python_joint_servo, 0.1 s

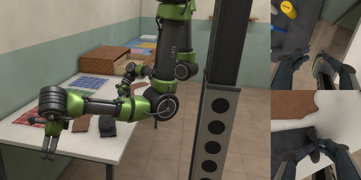R joints 26 -16 100 41 -81 91, 362 -276 26, 0 1 -100, -54 -84 -1, 2, tips 0 -8 141, 12 11 144, -12 10 144. L joints 36 -3 108 43 -105 77, 433 373 150, 20 6 -98, 26 -97 0, 34, tips 0 26 145, 12 -25 147, -12 -25 147. Torso joints 751. Base. Camera 21 938 642, 20 -91 -37, -97 -23 3
right.servo_j([0.451, -0.280, 1.745, 0.714, -1.413, 1.593])
right.gripper.move(0.002)
right.move_thumb(0.000, -0.008, 0.141)
right.move_index(0.012, 0.011, 0.144)
right.move_middle(-0.012, 0.010, 0.144)
left.servo_j([0.624, -0.060, 1.893, 0.751, -1.841, 1.337])
left.gripper.move(0.034)
left.move_thumb(0.000, 0.026, 0.145)
left.move_index(0.012, -0.025, 0.147)
left.move_middle(-0.012, -0.025, 0.147)
torso.move(0.751)
base.move(0.000, 0.000, 0.000)

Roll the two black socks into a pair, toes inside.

right.servo_j([0.319, -0.267, 1.767, 0.551, -1.376, 1.748])
right.gripper.move(0.000)
right.move_thumb(0.000, 0.012, 0.129)
right.move_index(0.012, -0.007, 0.136)
right.move_middle(-0.012, -0.007, 0.136)
